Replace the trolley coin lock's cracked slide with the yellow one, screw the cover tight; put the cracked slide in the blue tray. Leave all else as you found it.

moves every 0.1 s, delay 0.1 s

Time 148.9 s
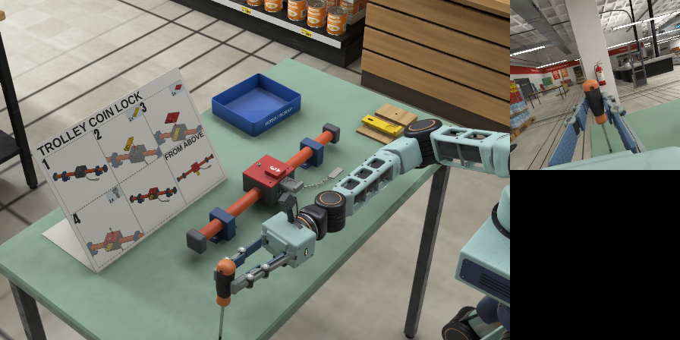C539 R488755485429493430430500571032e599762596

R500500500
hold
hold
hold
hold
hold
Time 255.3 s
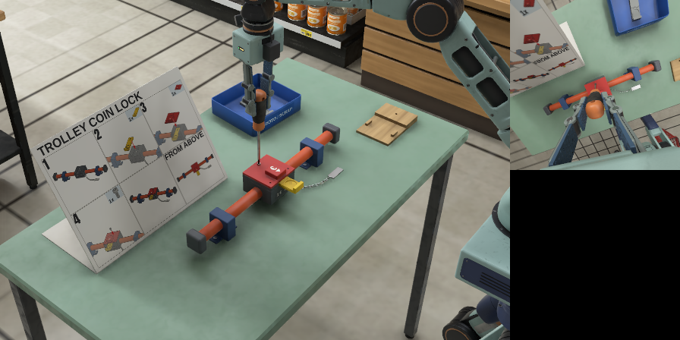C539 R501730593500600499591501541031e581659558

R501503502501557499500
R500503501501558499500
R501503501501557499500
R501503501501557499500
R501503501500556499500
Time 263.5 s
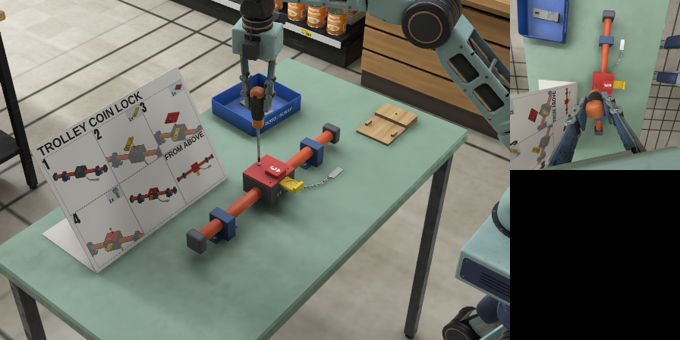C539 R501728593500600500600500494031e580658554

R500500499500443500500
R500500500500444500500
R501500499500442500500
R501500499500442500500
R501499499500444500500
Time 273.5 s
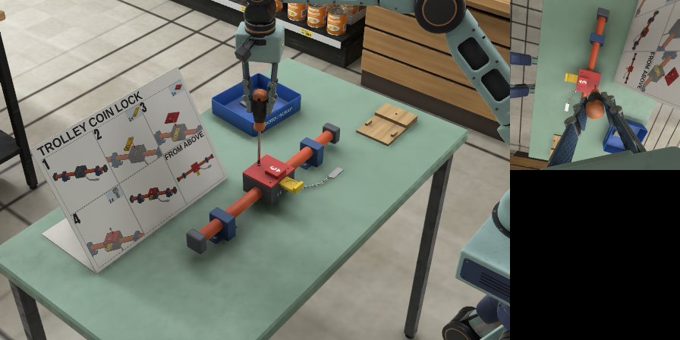C539 R502730593500600499408500540031e585660565

R499504500500556499500
R499504500500557499500
R499504501500557499500
R499504501500558499500
R499504501500557499500
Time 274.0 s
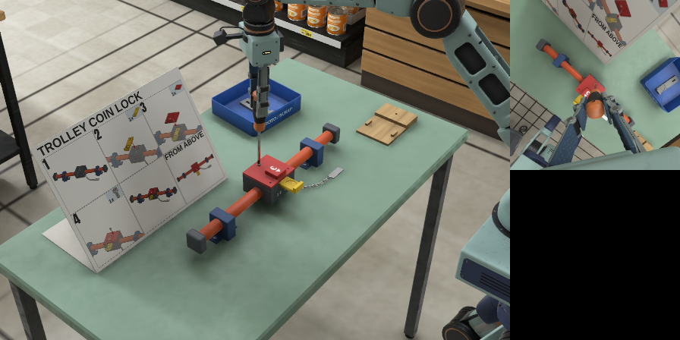C539 R501730593500600499489501599031e582659561

R499504501501557499500
R499504501501557499500
R500504501500556500500
R500504502500558500500
R500504502500557499500
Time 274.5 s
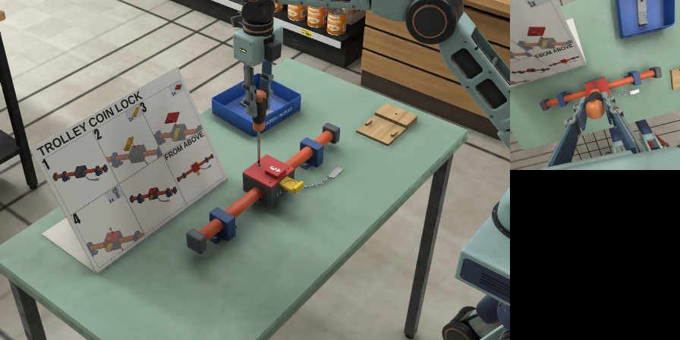C539 R501730593499600499581501559031e580659556

R499504501500557499500e497500495
R500504501501557499500
R501504501500557500500
R501504501500557500500
R501504501500558499500
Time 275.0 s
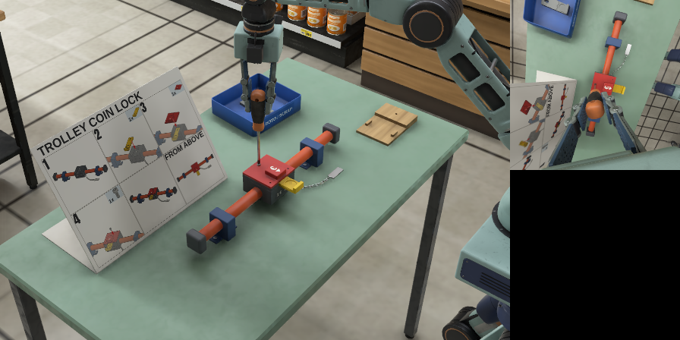C539 R501730594499600499586500450031e579658553

R500504500500557499500
R500504500501553499500
R500504500501534499500
hold
R500504501500503500500
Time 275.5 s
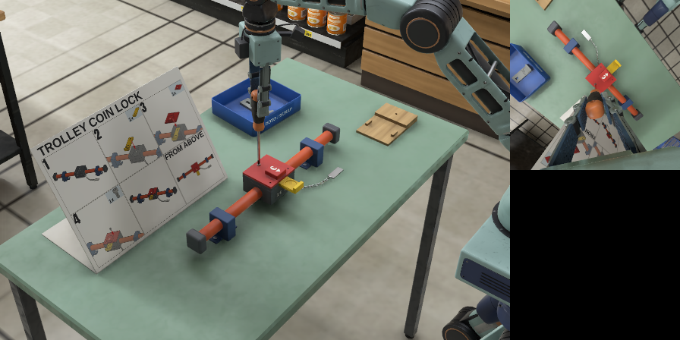C539 R501730594500600500532500405031e577658549

hold
hold
R500498500
R500494500501496500500
R499493500501476500500
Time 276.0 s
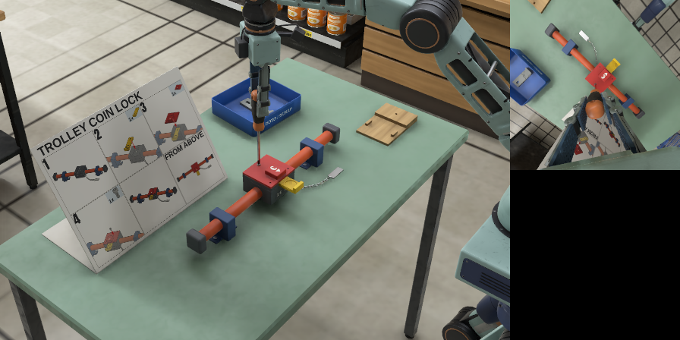C539 R501730594500600500532500405031e578658549

R499495499500455500500
R498499500500446500500
R499500500500444500500
R500500499500443500500
R500500499500443500500
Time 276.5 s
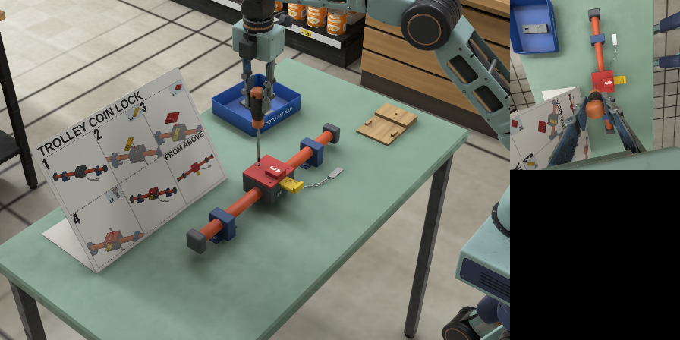C539 R501728594500600500593500463031e579658553

R499500499500442500500
R500499499500443500500
R500500499500443500500
R501500500500443500500
R501500499500443500500
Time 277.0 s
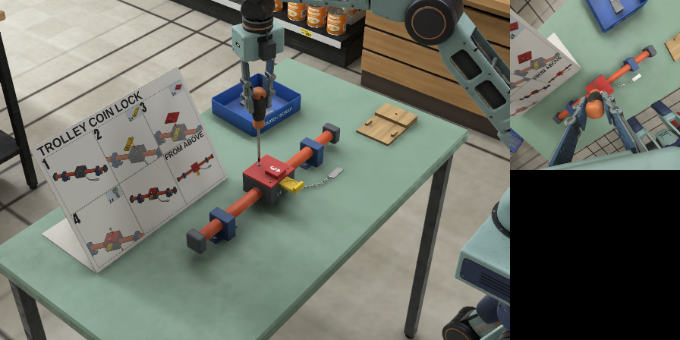C539 R501728593500600500577500564031e581658557

R501500499500443500500
R500499499500443500500
R501500500500442500500
R501500500500444500500
R501500500500443500500
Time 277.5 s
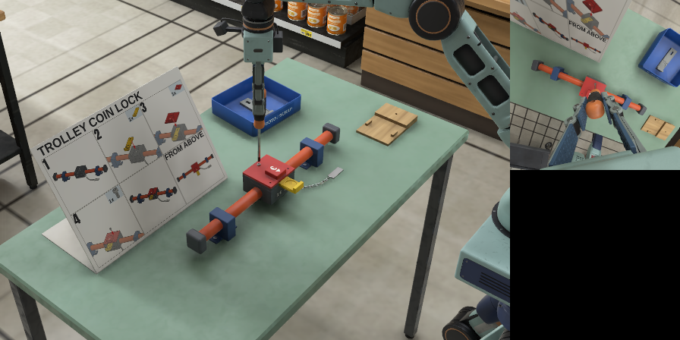C539 R501729593500600500481500598031e583659561

R501500500500443500500
R501500500500442500500
R501500500500442501500e505503512
R501501501500443501500
R501501502500444500500
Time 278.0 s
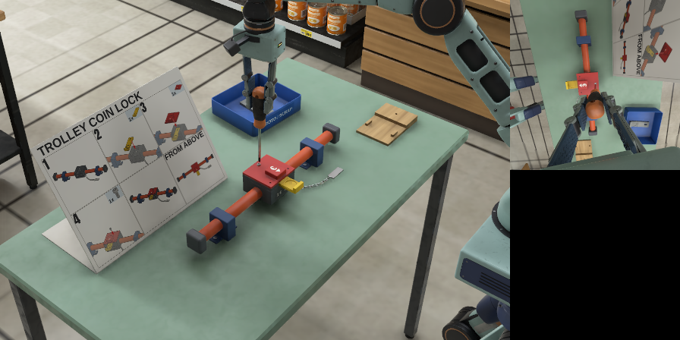C539 R502729593500600500404500530031e585660566

R500501501500448500500
R500500500500467500500
R500500500500487500500
hold
hold
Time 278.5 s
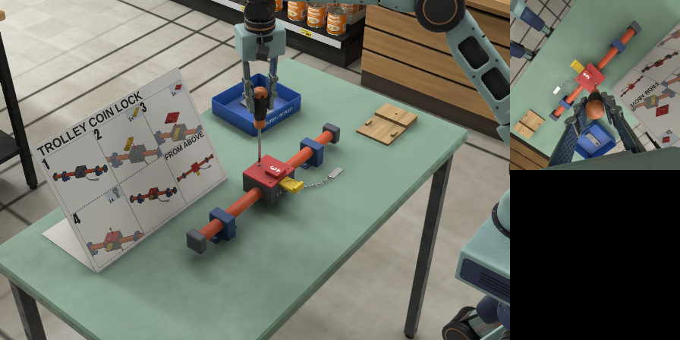C539 R502729593500600500405500469031e586662569

R500500499
R499501499
R499505499
R500508500
R500506500500504500500
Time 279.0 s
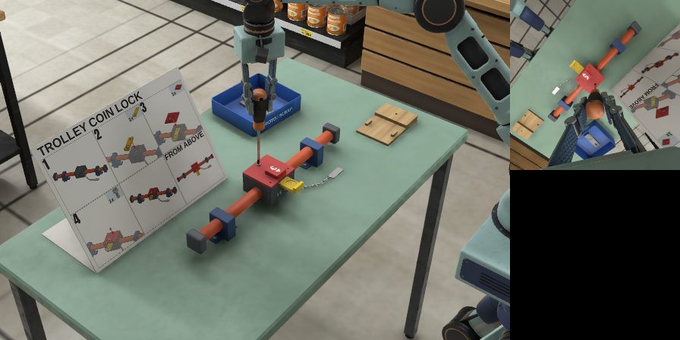C539 R501731593500600500405500469031e586662569

R500504500500512500500
R499504500500530500500
R499504500500547500500
R499504500500555500500
R499504500500558499500
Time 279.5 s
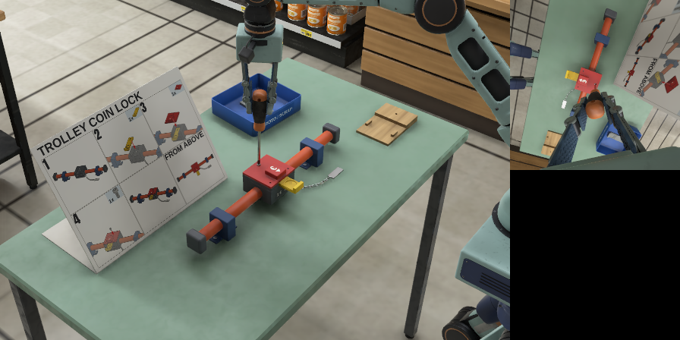C539 R501731593500600500408500540031e585660566

R499505500500557499500
R499505501500558500500
R499505501500557500500
R499505501500557499500
R498505501500558499500
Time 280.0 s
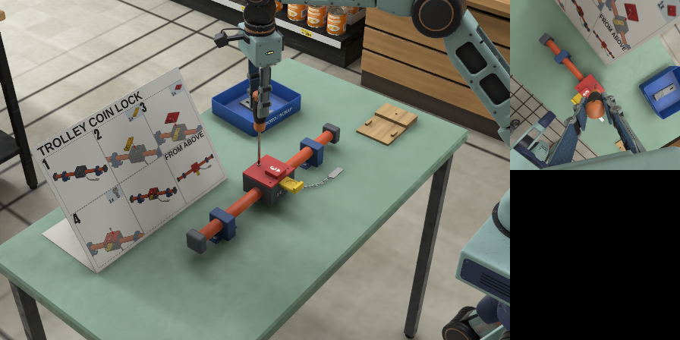C539 R501731593500600500479500598031e583659561

R499505501500558499500
R499505501500558499500
R499505501500559499500
R500505502500559499500
R500505502500559500500
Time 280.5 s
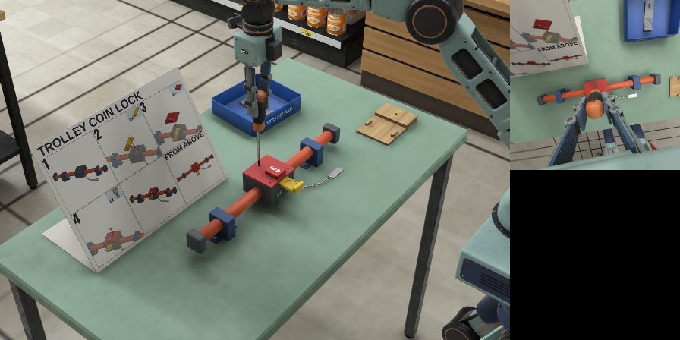C539 R501731593500600500581500558031e580659557

R500505501500560500500
R500505501500559499500e497499495
R500505501500560499500
R501505501500559500500
R501505501500560500500
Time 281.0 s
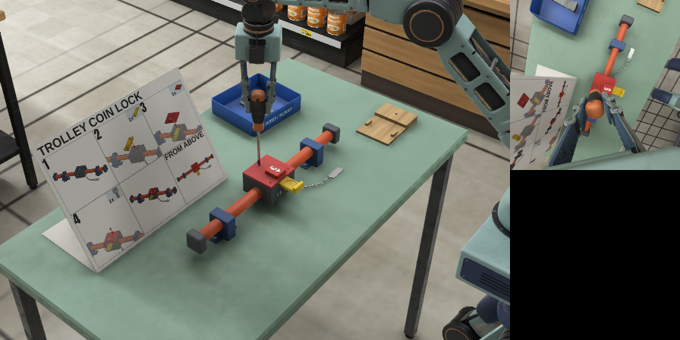C539 R501731594499600500592501460031e579658553

R501505501499562499500
R501505501499562499500
R501505501500560499500
R501504500500559500500
R501504499500555500500
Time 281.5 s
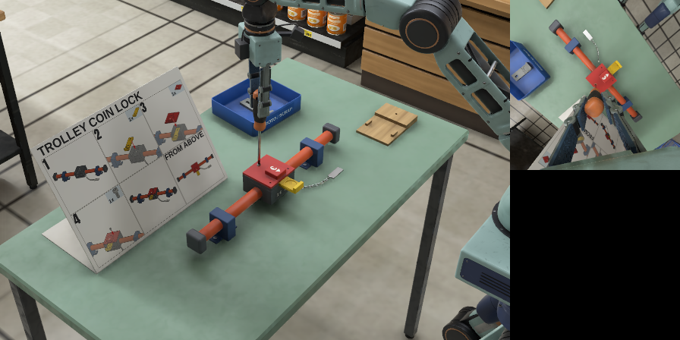C539 R502731594500600500509500400033e577658548

R501504500500536500500
R500504500500515500500
hold
hold
R499504500500502500500
R499504500500504500500
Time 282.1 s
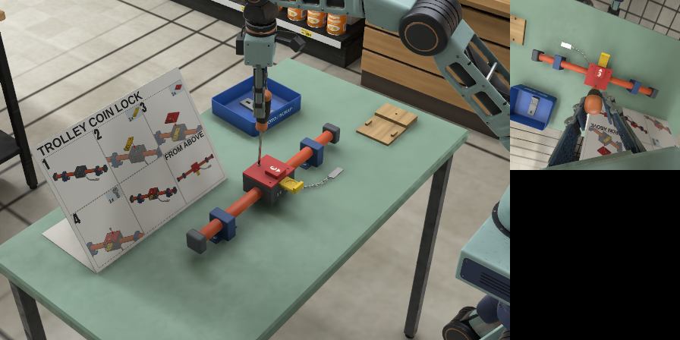C539 R502731593499600500487500401031e576658547

R500504500500507500500
R500504501499509500500
R500504501499510499500
R500504500500510499500
R500504499500510499500
